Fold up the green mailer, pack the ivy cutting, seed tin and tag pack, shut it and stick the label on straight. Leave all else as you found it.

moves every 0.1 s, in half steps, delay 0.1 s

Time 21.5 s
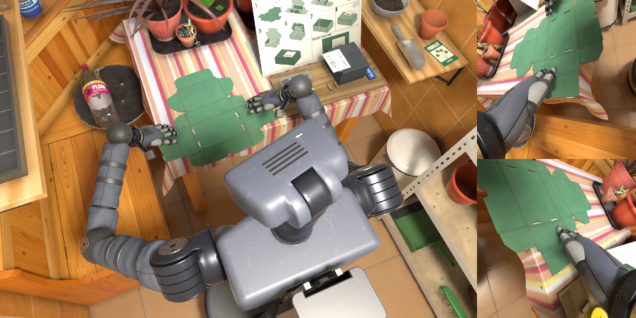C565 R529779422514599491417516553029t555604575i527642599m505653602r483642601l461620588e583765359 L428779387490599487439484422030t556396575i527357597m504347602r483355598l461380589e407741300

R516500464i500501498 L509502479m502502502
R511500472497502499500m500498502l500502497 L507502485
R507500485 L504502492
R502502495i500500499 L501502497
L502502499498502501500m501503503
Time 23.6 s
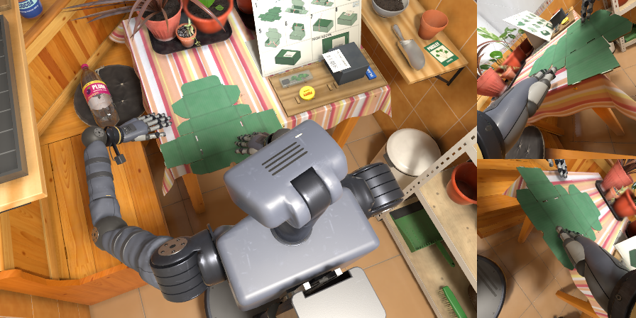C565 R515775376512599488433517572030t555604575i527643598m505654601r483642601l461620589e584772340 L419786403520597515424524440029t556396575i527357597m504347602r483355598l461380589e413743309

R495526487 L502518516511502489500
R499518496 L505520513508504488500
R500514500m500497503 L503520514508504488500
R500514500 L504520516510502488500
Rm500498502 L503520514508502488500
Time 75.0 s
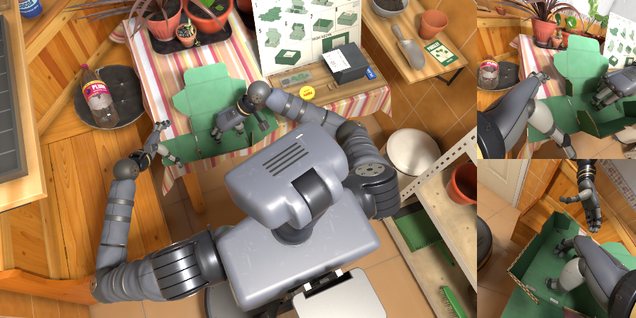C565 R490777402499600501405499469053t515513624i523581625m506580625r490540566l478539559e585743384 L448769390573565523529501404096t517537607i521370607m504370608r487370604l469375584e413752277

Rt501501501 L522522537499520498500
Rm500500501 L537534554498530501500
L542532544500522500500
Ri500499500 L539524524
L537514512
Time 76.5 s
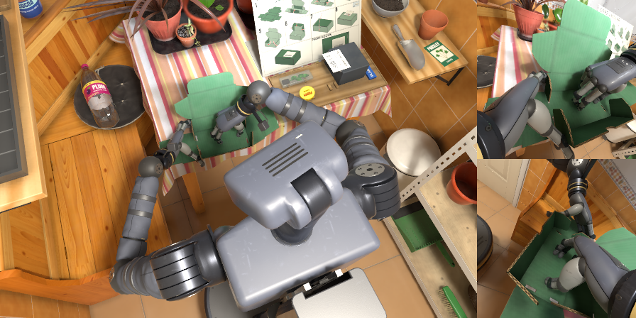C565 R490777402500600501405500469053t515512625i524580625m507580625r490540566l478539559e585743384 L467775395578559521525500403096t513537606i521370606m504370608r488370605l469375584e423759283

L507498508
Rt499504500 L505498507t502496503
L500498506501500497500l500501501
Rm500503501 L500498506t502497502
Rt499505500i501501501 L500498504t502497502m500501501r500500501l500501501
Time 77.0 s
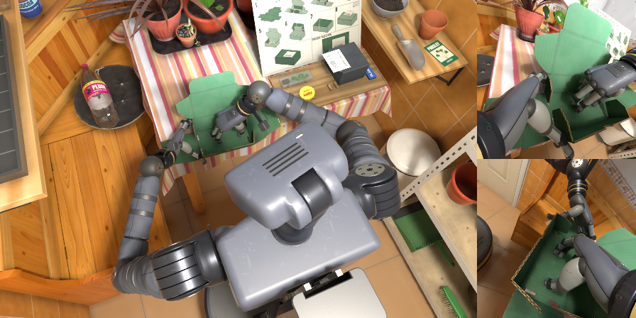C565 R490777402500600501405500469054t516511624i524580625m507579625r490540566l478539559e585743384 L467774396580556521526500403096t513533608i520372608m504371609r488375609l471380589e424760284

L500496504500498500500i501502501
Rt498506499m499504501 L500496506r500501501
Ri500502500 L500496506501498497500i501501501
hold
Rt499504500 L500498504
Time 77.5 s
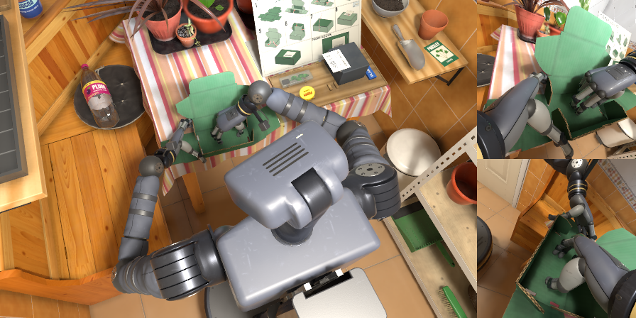C565 R491777402499600500405499469052t515514624i524580626m506581625r490540566l478539559e585743384 L467774397580555522527500404096t512532609i520374609m504372610r488376610l471380590e424760284

L498496505i501501501
hold
Rm500502501 Lt502498502m500501501
Rt500502501m501502501
Lr500501501
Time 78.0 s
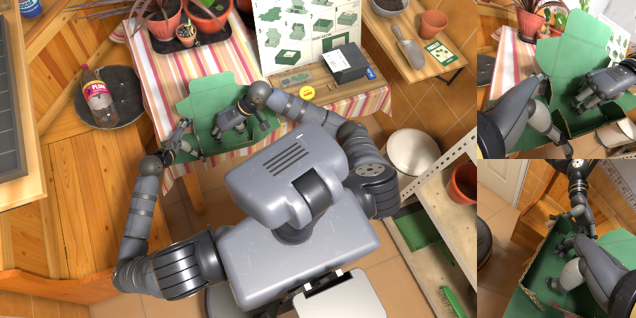C565 R491777402499600500405499469051t515515624i524580625m506581625r490540566l478539559e585743384 L467773397580555523527500404096t513531610i520374610m504372610r488376610l471380590e424760284

Li500502501m500501501l501501501
Rt500501500
hold
Rt499500500 Lt502499501i501501501m500501500r500501501l500501501
hold
Rt499500500
hold
Rt500499500m500502500 Lt502499501
hold
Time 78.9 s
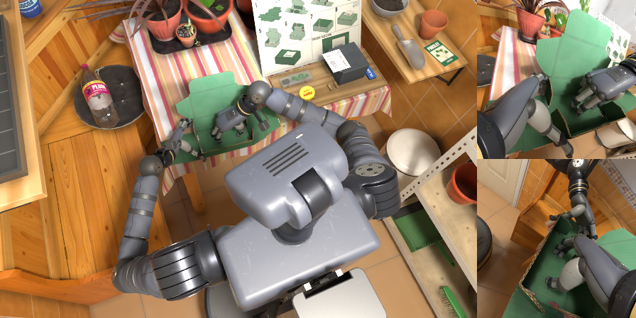C565 R490777402499600501405499469051t515514624i524581626m506580625r490540566l478539559e585743384 L467773397580555523527500404096t513530611i520375610m504374611r488378612l471382591e424760284

Lm500500501
hold
Li501502502
Ri500501500 Lr499501500
Lt502499501m500501500l500501501
Rt500499501 Lr500501501
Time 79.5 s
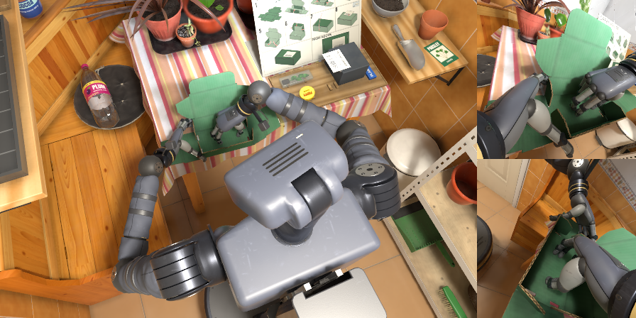C565 R490777402499600501405499469052t515514624i524580625m506581625r490540566l478539559e585743384 L467773397580555523527500404096t513530612i520375611m504374612r488378612l471382591e424760284

hold
Lt501499501m500501501
Rt500498500m501501501 Li500502502
Lt501499501i500503502r500501500
Rm501500501 Lt501498501i500504502m500501501r500502501l501501501
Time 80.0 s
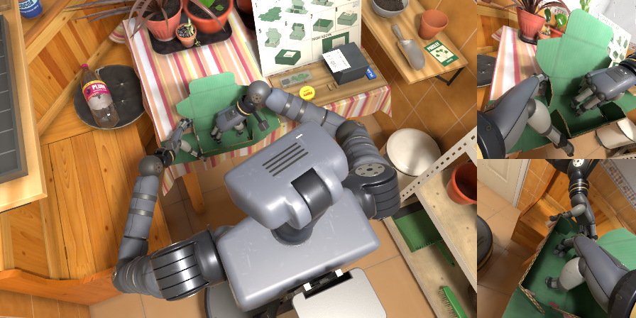C565 R490777402500600501405500469052t515514625i524580625m506581625r490540566l478539559e585743384 L467773397580555523527500404096t514529613i520376611m504376613r488379613l471383592e424760284

Rt500498500 Lt500498501i501504502m500502501l501502502
Ri500502500 Lt500498501i501503502
Rm500501501 Lt500498501i501503502m500501501
Lm500501501r500501501
Lt500498501i501504503l500501501
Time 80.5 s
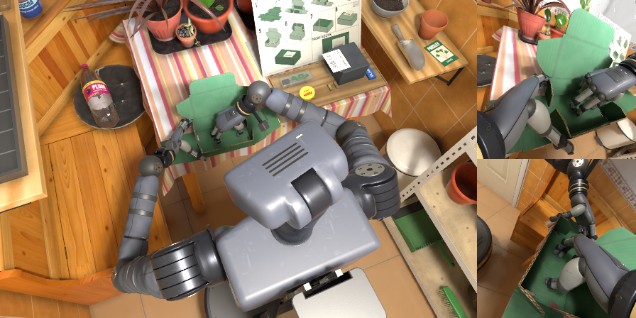C565 R490777402499600501405499469053t515513624i524581625m507580625r490540566l478539559e585743384 L467773397580555523527500404096t514527614i521377613m504378614r488381614l472385594e424760284

Lm500501501r500501501
Lt500498501i501504503m500501501r500501501
Ri500499500 Lt500497502i500504503m500501501r500501501l500501501
Lm500501501r500501501
Li500505502m500502501r500502501l500501501
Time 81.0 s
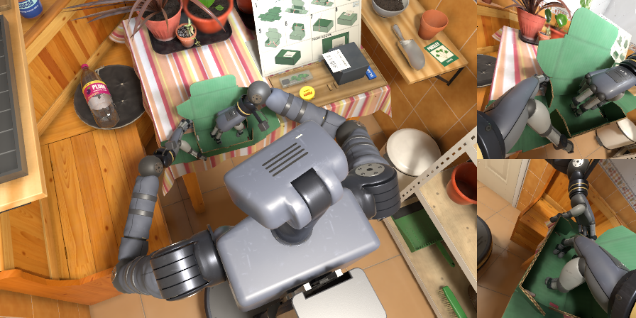C565 R490777402499600501405499469053t515513624i524581625m506580625r490540566l478539559e585743384 L467773397580555523527500404096t514526615i521379614m504379616r488383616l472386595e424760284

Lt500496501i501505502m500502501l500502501
Rm500502500 Lt500496502i501504502m500502501
Lt500495502
Rt500499501i500499500 Lt500495503i500504503m500501501r500501501
Lt500494503i500505503m500502501l500500501
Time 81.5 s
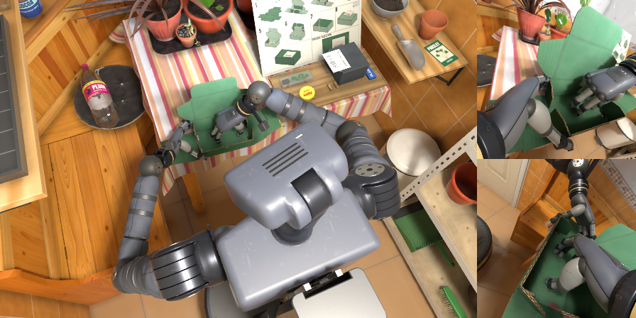C565 R490777402499600501405500469053t515513624i524581625m506581625r490540566l478539559e585743384 L467773397580555523527500404096t514523616i521382616m504382617r488384617l472389597e424760284

Ri500498500 Lt500493503i500506503r500502501
Rt501499500 Lt500491503i500506503m500503501l500502502
Rm500500501 Lt500491504i500506503m500503502r499502501
Lt500490504i500506503
Lt501492503m500502501r500502501l500501501
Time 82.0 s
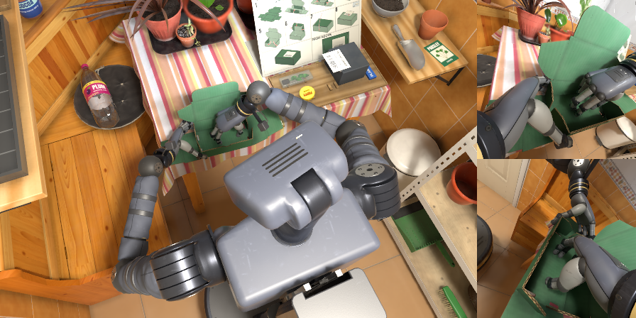C565 R490777402500600501405500469053t515513624i524581625m506581625r490540566l478539559e585743384 L467773397580555523527500404096t513519618i521386618m504385619r488387618l472390598e424760284

Lt501495502i500503502m500501501l500502501
Lt501499500i500501500m500499500
Rt501500500 Lt501500500i501500500
Lt501501500i501499500
Lt501502500i500499500m500499500
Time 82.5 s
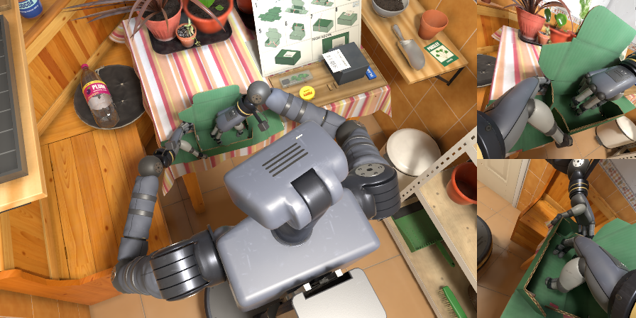C565 R490777402499600501405500469053t515513624i524580625m506581625r490540566l478539559e585743384 L467773397580555523527500404096t513518619i521387619m504386620r488388619l472392599e424760284

Lt501502499i500499500m500499500
hold
Lt501501500m500499500
Rt501501500 Lt501501500i500501500
L501502504499500498500
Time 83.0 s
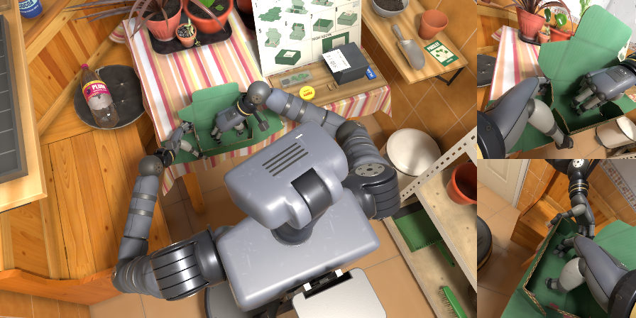C565 R490777402499600501405499469053t515513624i524580625m506581625r490540566l478539559e585743384 L467773397580555523527500404096t514521618i521384618m504385620r488388619l472392599e424760284

Rt501501501
hold
hold
R502488499497504499500i500501500m500499500
R502456499497506499500t502500500
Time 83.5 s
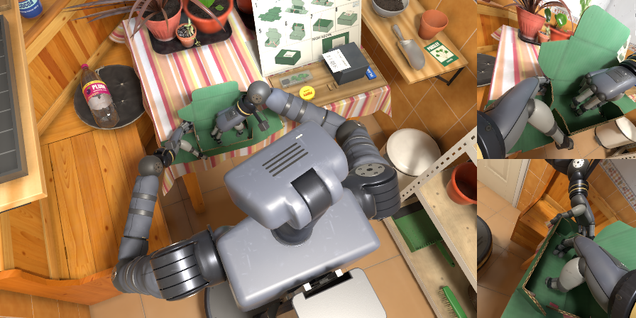C565 R490777402499600501405500469052t515513625i524580625m506581626r490540566l478539559e585743384 L467773397581554523527500404096t514522618i521384618m504384620r488388619l472392599e424760284

R505422502t501500500
R514410503499502503500t499499500i500501500m500501500
R534414511498502507500
R554426518498500511500
R572452520496502517500 L502500499
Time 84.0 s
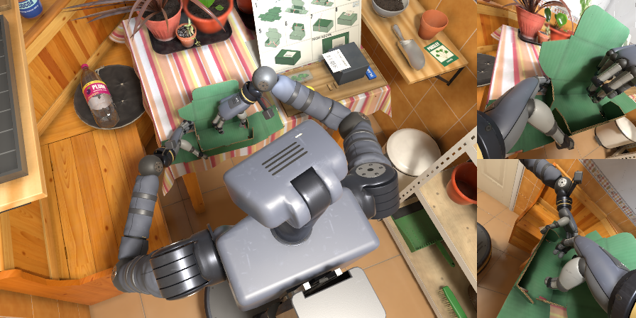C565 R494758403497600500404497472053t515513625i524581625m506581626r490540566l478539559e588737388 L467773398581554523527500404096t515522618i521384618m504384620r488388619l472392599e424760284

R582476520493504520500t500499499
R591496519492506524500
R597510519493508528500
R599520518492510529500
R598524517492510529500i500501500m500501500 L500500500
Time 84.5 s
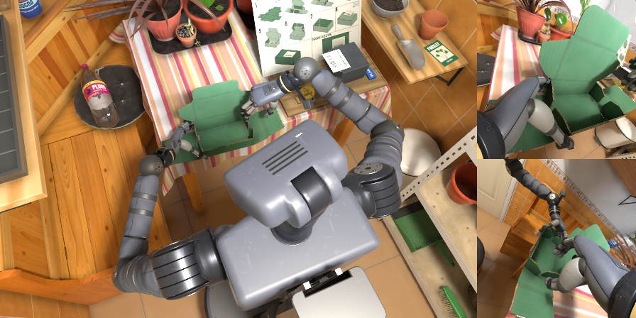C565 R516752408476597495406476477054t515512624i524581625m506581626r490540566l478539559e612737378 L467773397581554523527500404096t515522618i521384618m504384620r488388619l472392599e424760284

R597528515494510530500
R597534513495510532500t500499500i500501500
R592540511494510534500 Li500500501
R582552508494508534500i500501500m500501500
R557582504495504532500t500499500e492546450 Li500501500
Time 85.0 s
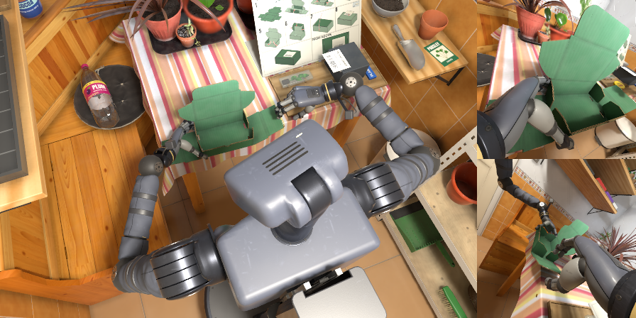C565 R542759412447585494416447489056t515511624i524582625m506582626r490540566l478539559e631739357 L467773397581554523527500404096t515522618i521383618m504384620r488388619l472392599e424760284

R528606500496502529500t500499500i500502500m500501500e464558467
R491596493496500518500i500501500m500501500
R463564486498498507500t500498500i500502500m500502500
R455516487
R460482489501500497500
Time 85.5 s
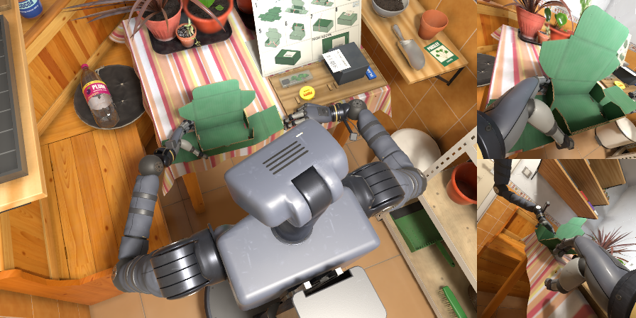C565 R546781411430571493430429493059t515510624i524584625m506584626r490540566l478539559e624752348 L467773398581554523527500404096t515522618i521384618m504384620r488389619l472392599e424760284

R476478494
R490490497499500498500
hold
hold
hold
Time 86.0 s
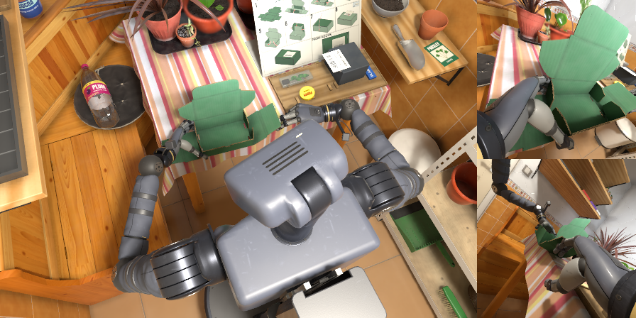C565 R540778410431572493429430492061t515509624i524585625m506585626r490540566l478539559e623752348 L467773398581554523527500404096t515522618i521383617m504384620r488389619l472392599e424760284

hold
R499498498
R501498497
R501498497
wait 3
R478474498t500498500i500502500m500502500
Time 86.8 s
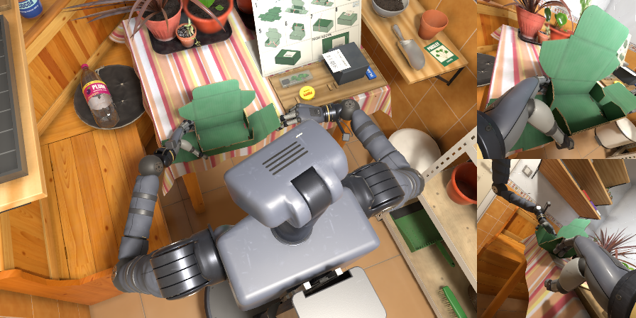C565 R540777409431572493429430492061t515509624i524585625m506585625r490540566l478539559e623752348 L467773397581554523527500404096t515522618i521383617m504384620r488389619l472392599e424760284

R454448496500502500500t500496500i500503500m500503500
R445454497i500503500m500503500
R448474498t500497500i500503500m500503500e488502519
R451490499t500497500i500503500m500504500
R454494502501498502500t500501500i500499500m500501500
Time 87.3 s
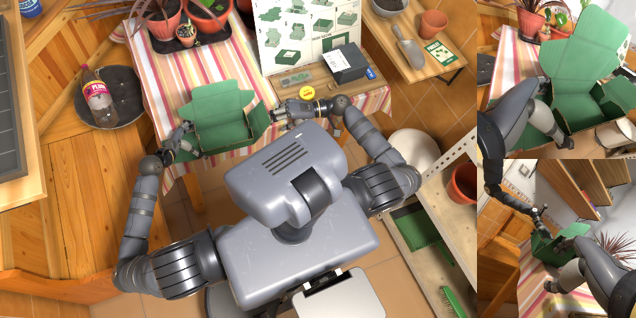C565 R529769409431572493428431493068t515505624i524588625m506588625r490540566l478539559e622752351 L467773397581554523527500404096t515522618i521383617m504384620r488389619l472392599e424760284

R464482507500486504500
R474470512498474507500t500504500i500496500m500496500
R471472507498476511500t501508500i500497500
R461484498497486514500t501516500i499493500m500493499r500500497l501500498
R453496490497494510500t500499500i500501500m500499500r500500501l501500500
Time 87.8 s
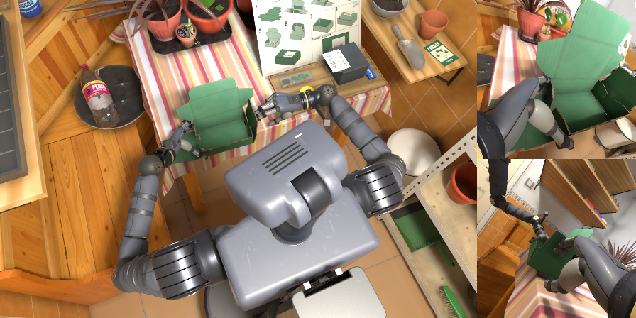C565 R519763410429568482434427484062t515509624i524585625m507586625r490540566l478539559e612753361 L467773398581554523527500404096t515522618i521383617m504384620r488389619l472392599e424760284

R452504486t500498500i500499500m500499500r500500501l500500501
R455512487504500488500t500495500i500502500
R457518488507500474500t500502500i500499500m500498500
R467516491512500459500t500505500i500497500r500500499e508466540
R480514493514500448500t500512499i500493500m500495500r500500497l501500498
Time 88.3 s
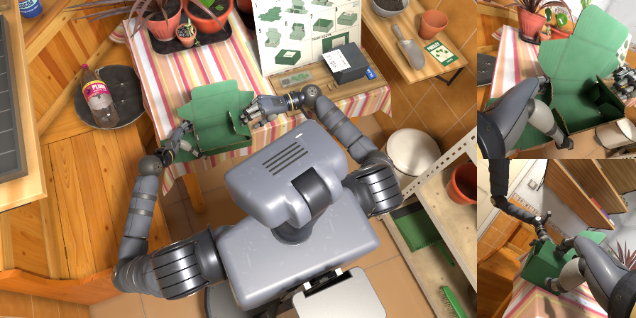C565 R507765407433572481431430481054t515512624i523581625m506581625r490540566l478539560e605755364 L466773397581554523527500404096t514522617i520382617m504384620r488389619l472392599e424760284

R490510497516500447500t501521497i499489499m500490499l501500497
R493508498515498449500t501513498i500493499m500493499r500500497
R496508500514496456500t500505500i500494500m500494500r500500497l500500497
R496506501512496463500t500497501i500500501m500500501r500500503l500500502
R499506503510494469500t500500501i500499500m500500501r500500502l500500502
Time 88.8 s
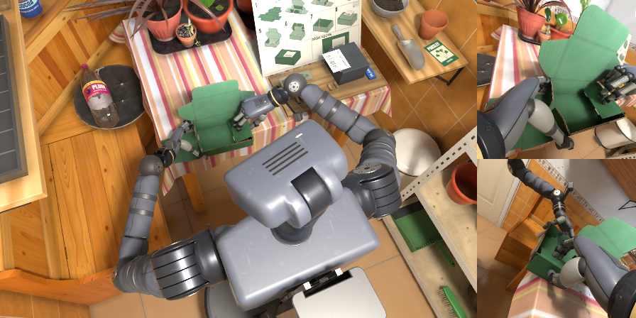C565 R505768407473596492408472472030t516528623i523572625m507573624r490540562l479539556e604743378 L467773397581554523527500404096t514522618i521383617m504384620r488389619l472392599e424760284

R501506502509492473500t500503500i500497500m500498500l500500501
R501504502508490476500r500501499
R500504500507490478500r500501498l500501499
R502508499506494483500t500503500i500496500m500497500l500501499
R504512499506496487500
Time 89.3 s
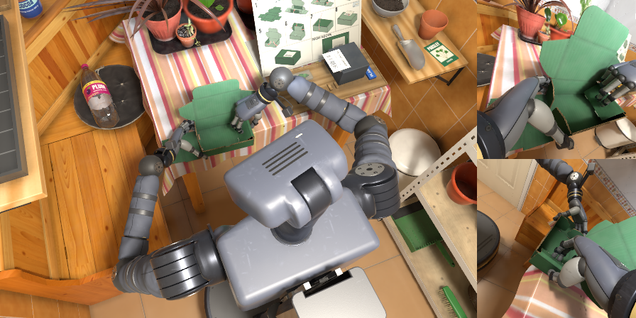C565 R506769407498600499407498464026t516529623i523570625m507571625r490541563l479539557e597738385 L467773397581554523527500404096t515522618i521383617m504384620r488389619l472392599e424760284

R506514498505496490500
R505516496503498490500t500504499i500496499m500497499 Li500502501r500501501
R503510497502498495500t500505499 Lt500500499i500499500m500499499r500494496l500494495
Rt500506499m500497500 Li500499500
R502502499498500505500t500506498i500497500m500498500r500500499l501500499 Lt500501499l500496497
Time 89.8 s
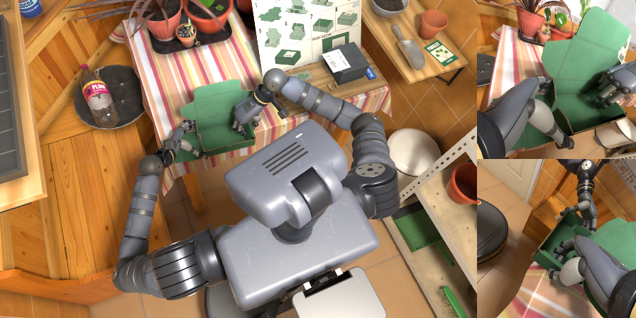C565 R507772407508600503408509462020t516532623i524567625m506567624r490541562l478540557e595737387 L467773397581554523527500404096t515522618i521384618m504384620r488388618l472390598e424760284

R502502499495500508500t500507498i499496500m500498500
R502504499495500510500t500509498i499494499m500497499
R500502500496500512500t501509498i499494499m500496499r500500499l500500499 Ll500499500
Rt501510497i500494498
Rt501510497i499492498m499496499r499501499l500500499
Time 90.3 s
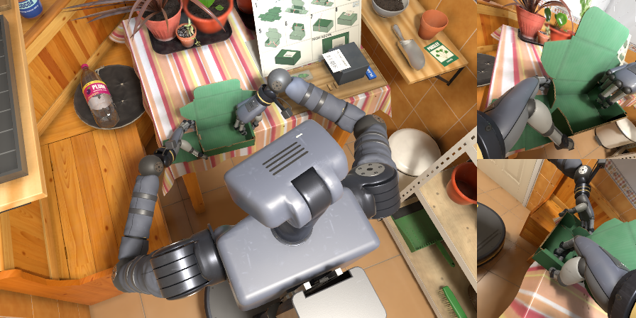C565 R508772407501600501407501462015t515535623i523565625m507564624r490541561l479540556e597738385 L467773397581554523527500404096t515523617i521383618m504383619r488383615l472386595e424760284

Rt501511496m499495498r499501499
Rt501512496i499492498r500501499l500500499 Lt501500500
Rt502513496i499492498m500496499r500500499
Rt502514495i499491497m500495498r500500499 Lt502500501
R499500498501500497500t502516494m500495498r500500499l500501499
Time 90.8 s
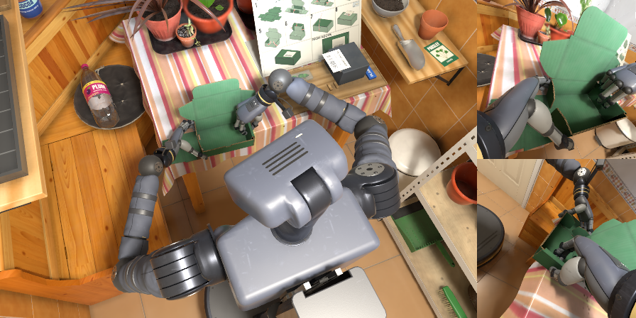C565 R508772407500600500407500462011t515536623i523563625m506562623r490542560l478540554e598738385 L467773397581554523527500404096t515523617i521383618m504383619r488383615l472385595e424760284

R497502497505500490500t502517494i499490497m500494498r500501499
R495500498507498485500r500501499 Lt501499500
R495500498508498482500t503517493i499491497m500495498r500500499l501500499
R496500500506500487500t503518493i499490497m500494498r500500499 Lt500499500i501502500
R500500500497500503500t503519492i499489497r500500499
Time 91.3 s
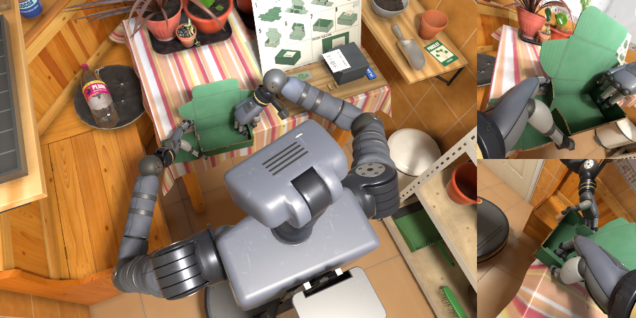C565 R507772407510599505408511462005t515539622i523560624m506559623r490542559l478541553e595736387 L467773397581554523527500404096t516523617i520382617m504383619r488383615l472385595e424760284

R503500501492500518500t503521491m499493497r500501499l500500499 Li501502501
R504500500491500522500t503523490i498487496m499492497 Li501502501
R503500501493500520500t503524489i497486495m499491496r500501499l500501499
R500500500495500510500t503524489i497485495m500490496
hold
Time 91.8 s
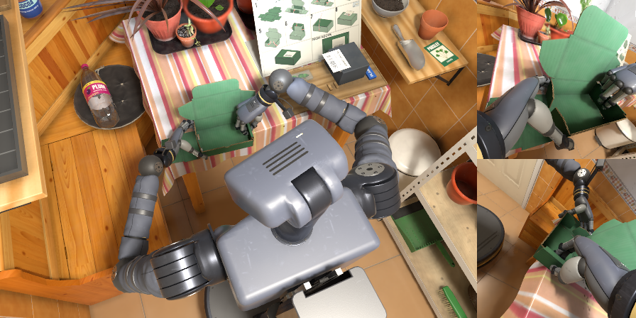C565 R508772407498600499408498462004t516540622i524560625m506558623r490543557l478541552e598738384 L467773397581554523527500404096t515523617i521383617m504383619r488383615l472385595e424760284

Li501502502
hold
R500504500t503521491i498487495m499492496r499500499
R498510501501500497500t503518492i498489495m499494497l500500499
R497518499t502517494i498490496m499495498
R499524498502500495500t502515494
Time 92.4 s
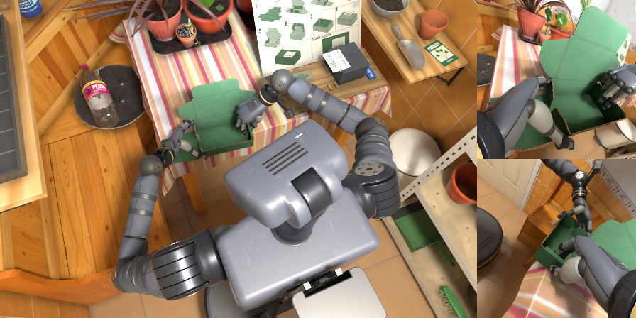C565 R507772407497600499408497462004t516540623i524559625m507558623r490543556l478542551e598739384 L467773397581554523527500404096t515523617i521382618m504383619r488383615l472385595e424760284

R500530500t502515495i499492497m499496498
R500536500t501515495
R500540500t501514495i499493498 Li501504502
R502544499499500496500m500497499
R503550501 Li501504501
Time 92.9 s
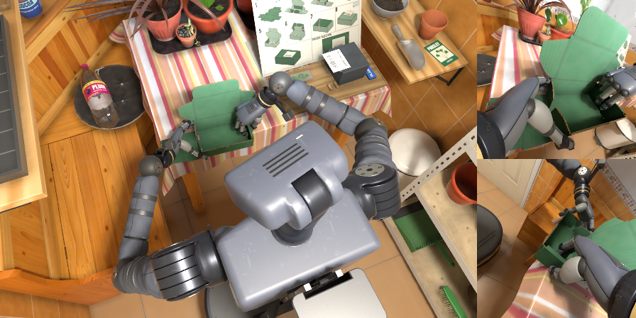C565 R507774407498600501408498462004t517538623i523558624m505556622r489543555l478542550e598739384 L467773397581554523527500404096t515523617i521383618m504383619r488383615l472385595e424760284

R504558500
R504562500m500499500r500500502
R506562500t499516494
hold
hold
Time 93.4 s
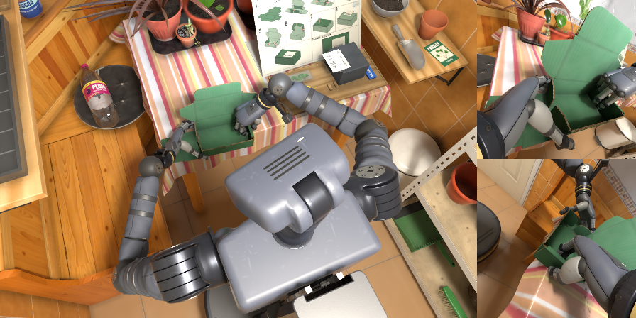C565 R506775407497600504408499462005t518535624i523556624m506555622r490543552l478542550e598740383 L467772397581554523527501404096t516523617i522385618m504383619r488383615l472385595e424760284

Ri500497499 Li499501501
hold
Li499500501l499500500
R508552499i499497499 Lt497503499i499497499m500497498r500497498l499498498
R508538499 Lt497503498i499497498l499497497
R506524500 Lt497505497i499495495m500495496r500495496l499495495
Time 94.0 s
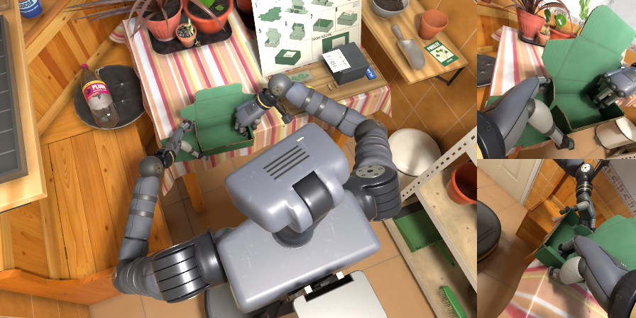C565 R506775407498600505408500461005t518535624i523556624m506555622r490542551l478542550e598740383 L467773397581554523527500404096t515524617i521383618m504382619r488382614l472385594e424760284

R506508500t499516495 Li500496496
R504500500t500510497i500497499r500500501 Lt503505497i500494496m500495496r500495496l499496496
R502500499t500501500i500498500 Lt503504497m500496497
R504502499t501498500i500500499m500500499r500500499
Rt500497500i500501500m500502500
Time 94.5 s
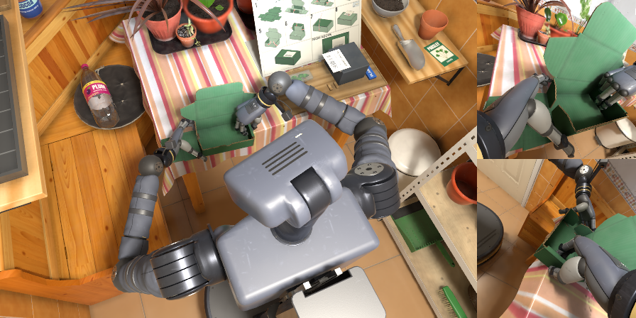C565 R507774407500600501408500462006t517536624i523558625m506556623r490543553l478542550e598739384 L467773398581554523527500404096t514531612i521376612m504375613r488375609l470379588e424761284

Rt500497499i500503499m500504500
Rt500498499i500503500
Rt500498500i500503500r500499501l500500501
R497500499t499498501i500503501m500503501r500497502
R498498501t499496501i500505501m500505502r500498505l501498505 Lt500502497i500497497m500497498r500497498l499498498
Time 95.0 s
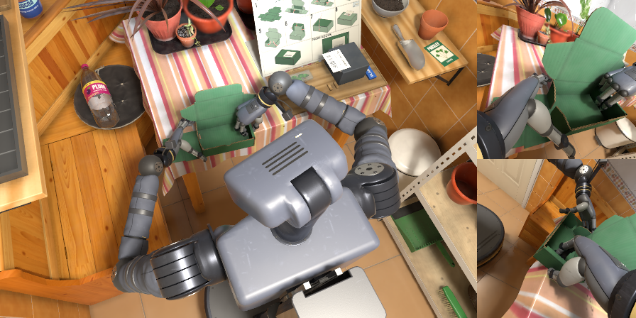C565 R508774407500600500408500462014t517531623i523561624m506560623r490543552l478542550e598739384 L467773397581554523527500404096t515532611i521375612m504374612r488374609l470378587e424760284

R500492500t498497500m500505502r500499507l502497504
R500486500m501504501r500500509l501499504 Lm500498498
R500490500t499499500i501502500l500500502 Lr500499499
Rr500499503l500500502
Rr500500502
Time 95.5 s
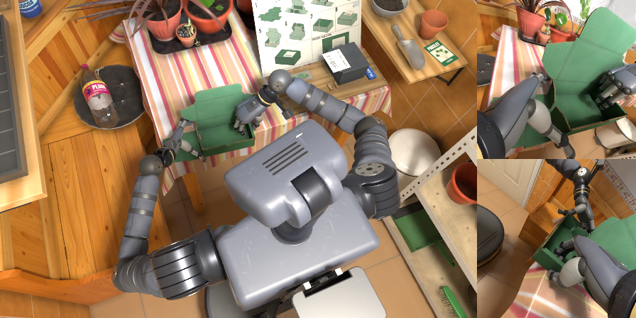C565 R507772407500600500407500462023t515528624i523566625m506566625r490540563l478540556e598738384 L467773397581554523527500404096t515534608i521372609m504372610r487371607l470376585e424760284

Rr500500502l501500502
hold
Rr500500502l500500502
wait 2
L499500498
Rl501500500
hold
L502500499
hold
Rt500502500i500498500m500498500
R502498499t500504499i499499500m500499500r500500499
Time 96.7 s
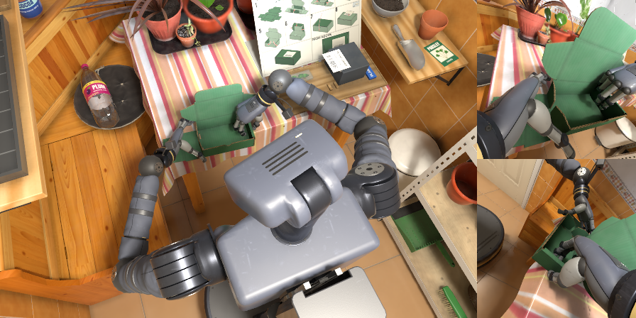C565 R507772407500600500407500462024t515527624i524567625m507566625r490540566l479539559e598738384 L467773397581554523527500404096t515534608i521372609m504372610r487371606l470376585e424760284

R504496499500502500500t500510498i499496499m499496499r500500497l500500498
R503496497t499500500i500499500m500499500r500501500l500499500
R503498497500502500500t500501500r500500501l500500501
R504498499500502500500t501506498i500496499m500497499r500500499l500500499
Rt500498501i500500501m500501501r500500501l500500501
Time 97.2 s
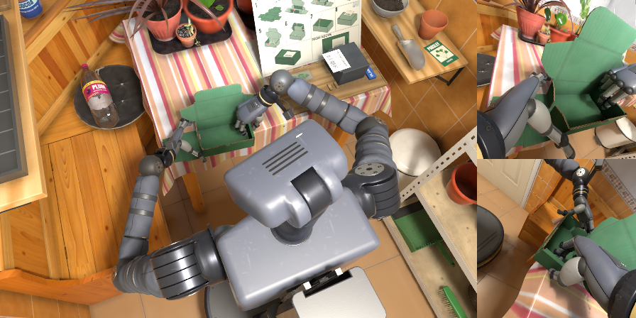C565 R508772406500600500407500463017t515532624i524564625m507564625r490540566l479539559e599738384 L467773397581554523527500404096t515534608i521372609m504372610r487371606l470376585e424760284

Rt500504500i500498500m500498500r500500499l500500499
Rt499496502i500501501m500500501r500500501l500500501
Rt500502500i500495500m500496500
Rt500503500m500496500
Rt500504500i500494500m500495500
Rt500501500m500496500
